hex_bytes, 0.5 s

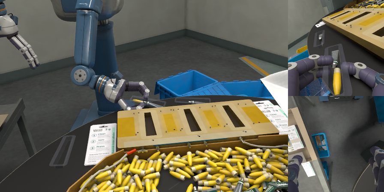R -427 280 738, -1 100 0, 100 1 -10, 126, tips 0 -75 146, 12 74 147, -12 74 147. L -13 440 729, 90 36 -23, -35 31 -88, 14, tips 0 17 128, 12 -12 129, -12 -16 130. Camera 460, -3 49 87, 100 5 0

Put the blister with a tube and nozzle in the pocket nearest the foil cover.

7FF8008008008008000008008008008008008008008008009E3752738800800800E9180080E8128007FC80C8007F480D
